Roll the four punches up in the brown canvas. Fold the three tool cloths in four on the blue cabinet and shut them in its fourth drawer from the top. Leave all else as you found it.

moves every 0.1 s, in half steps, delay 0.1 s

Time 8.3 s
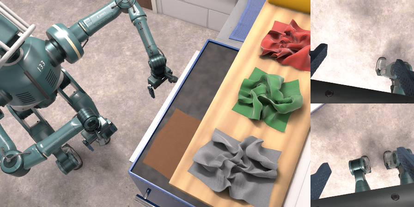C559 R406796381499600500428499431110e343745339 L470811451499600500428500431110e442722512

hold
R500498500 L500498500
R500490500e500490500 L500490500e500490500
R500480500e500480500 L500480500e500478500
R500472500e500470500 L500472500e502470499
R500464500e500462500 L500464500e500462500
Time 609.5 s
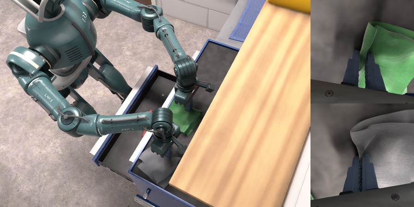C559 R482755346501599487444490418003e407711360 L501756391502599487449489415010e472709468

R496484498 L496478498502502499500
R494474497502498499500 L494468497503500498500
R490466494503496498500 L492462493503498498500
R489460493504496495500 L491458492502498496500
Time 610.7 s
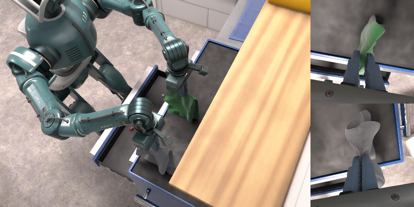C559 R472727344508599494450499413003e397700353 L497728393508599494450499414010e465693464

R473464509502500499500e472480488 L497464534
R470470513e469478486 L500470544e535482552
R470476513e470478488 L501476550
R475482512e476484491 L503484545
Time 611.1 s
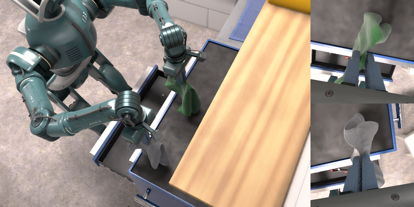C559 R465720346509599494450500413003e391695351 L497721403509599495450500414010e472689474

R483490510e483488494 L503490533
R490496503 L501496518
hold
hold
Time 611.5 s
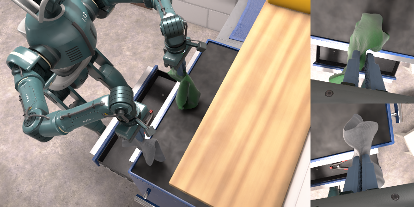C559 R463718348509599495450500413003e388694350 L497719407509599495450500414010e475689479

hold
hold
hold
hold
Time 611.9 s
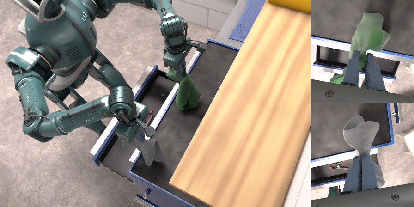C559 R463718348509599495450500413003e388694350 L497719407509599495450500414010e475689479

hold
hold
hold
hold
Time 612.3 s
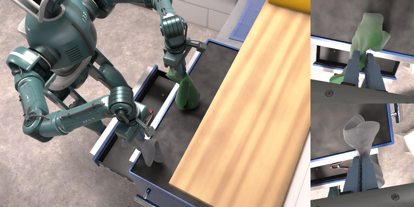C559 R463718348509599495450500413003e388694350 L497719407509599495450500414010e475689479

hold
hold
hold
hold
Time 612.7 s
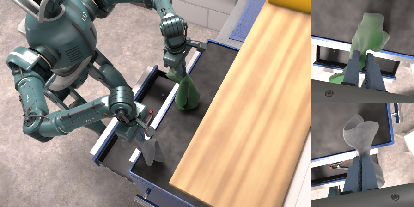C559 R463718348509599495450500413003e388694350 L497719407509599495450500414010e475689479

hold
hold
hold
hold
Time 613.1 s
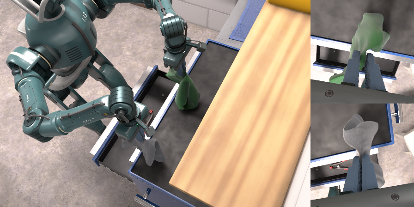C559 R463718348509599495450500413003e388694350 L497719407509599495450500414010e475689479

hold
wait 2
R489500509e485492495 L490498511
R476498519e469486490 L479498524500498500500
R462496527e455480487 L471496538500496500500e519490549
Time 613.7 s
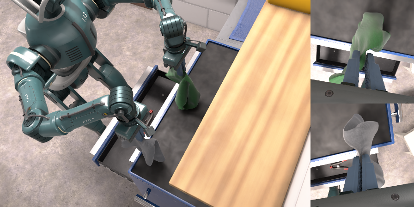C559 R461718349509599495450500413003e385692349 L496719409509599495450500414010e477689482

R452496533e451486484 L463496544500496500500e518482559
R450496534e454496485 L459496549500496500500e514476559
R451498531e460502486 L458500547501494502500e510480557
R454500532e462504487 L462500545501494502500e509488548
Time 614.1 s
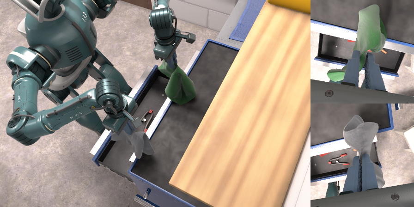C559 R451718356509599494450500414003e375691345 L487719419510599495453500412010e480685495

R454500532502500499500e463504489 L463500544500496500500
R455502531 L462504543500496500500
R457506530 L464508542501494502500
R457516530 L464516542501494502500
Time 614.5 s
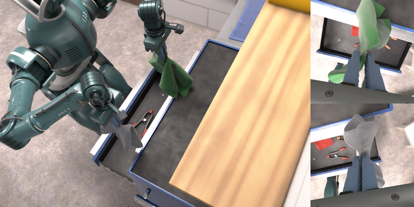C559 R440718363509599495450500413003e367692343 L479719429510599495456500410010e482684504

R455528531501498502500 L464528542501494502500
R458538531 L466540541501494502500
R461544528501500502500 L467546538501494502500
R466548525 L471550533501494502500
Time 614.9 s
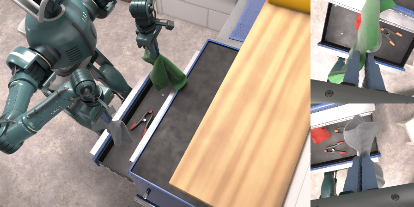C559 R431725369509599495450500413003e360696341 L471726438509599496460500408010e484688512

R473550521501500502500 L477550527499494503500e506516526
R479550515 L483550522501496502500
R484550512 L487550517501496502500
R489552509 L489552513501496502500
